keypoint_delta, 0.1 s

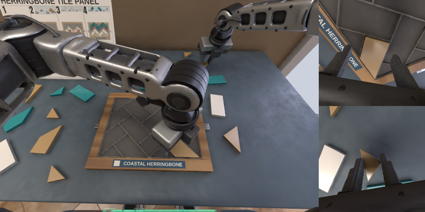R 207 356 526, -4 95 32, 99 0 12, 30. L 40 349 144, 1 100 0, 69 -1 73, 70. Base. Head 0 53. Camera 405, 0 80 61, 100 0 0

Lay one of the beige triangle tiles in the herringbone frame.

R472488465522500499460500497 L455495518488500514509500486 B500500500
